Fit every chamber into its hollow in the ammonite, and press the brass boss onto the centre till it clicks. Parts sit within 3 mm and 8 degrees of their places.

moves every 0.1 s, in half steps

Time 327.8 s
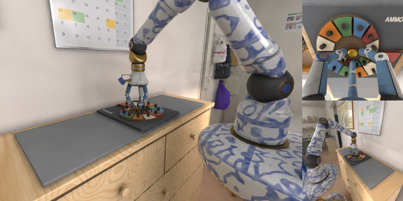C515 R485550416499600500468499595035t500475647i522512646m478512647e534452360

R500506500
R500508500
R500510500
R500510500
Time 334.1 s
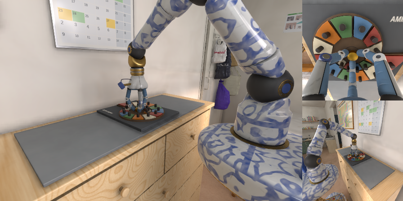C515 R485554416501600500468500595026t500479647i518511646m481510647e532454361

R501486502t500503499i498499499m504498498
R500482500t500507497i493496497m509495496
R500480500t500510496i489494495m512493494
R500484500t500509496i490494495m511494495
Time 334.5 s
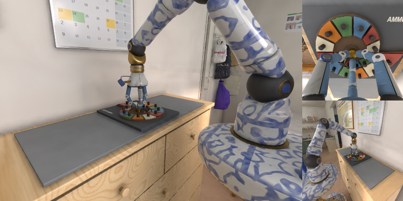C515 R485551416501600500468500595013t500485645i513508644m488507644e533453361

R500488500t500501502i501500503m499501503
R500492500i503502504m497502504
Rt500499503i503502504m497502504
Rt500503501i498499501m502499501
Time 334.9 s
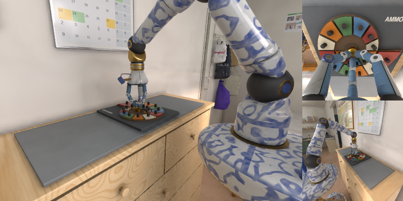C515 R485549416501600500468500595012t500486646i512507646m489507646e534452361

R500502500t500505500
R500504500t500505500i496498500m504498500
R500506500t500505500i496497500m504498500
R500508500t500505500i496497500m504498500
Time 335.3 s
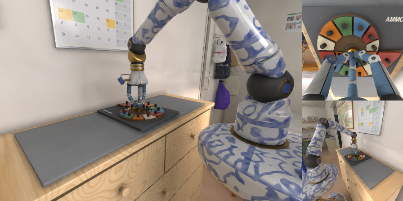C515 R485550416501600500468500595003t500492647i509505647m492505647e533452361

R500508500i496497500m504497500
R501510502t500502499m502498499
R500514500t500507496i492495495m508495495
R500518500t500513493i486492491m514492491
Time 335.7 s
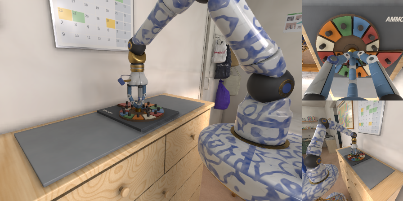C515 R485550416501600500468500595000t500493648i508504647m493504647e533452361

R502522499t500516492i482490488m518489488
R500522500
R500524500t500515492
Rm517489489
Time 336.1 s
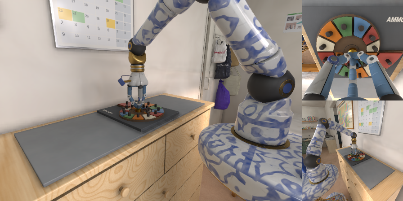C515 R485551416501600500468500595000t500494647i506504646m494504646e533452361

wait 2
R499516503
R499510503t500514493i485491490m516490490
R501504502t500506495i492495493m509494493
R501498502t500492499i505503499m495502499e497502495
